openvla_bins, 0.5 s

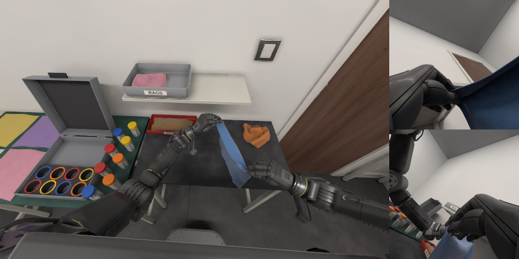R 183 143 476, -73 7 68, -51 -72 -47, 0, tips 12 39 105, 19 44 106, 4 43 108, -11 38 102, -23 40 92. L 107 -32 618, 95 -18 26, -8 64 76, 0, tips 11 -39 105, 17 -45 106, 3 -42 106, -10 -38 103, -23 -40 91. Base. Camera 709, 0 -63 -78

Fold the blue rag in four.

89 128 159 128 128 128 0 129 137 123 127 123 125 128 125 126 128 128 128 128 128 128 89 128 159 121 111 142 0 128 128 128 128 128 128 128 128 128 128 128 128 128 128 128 128 128 128
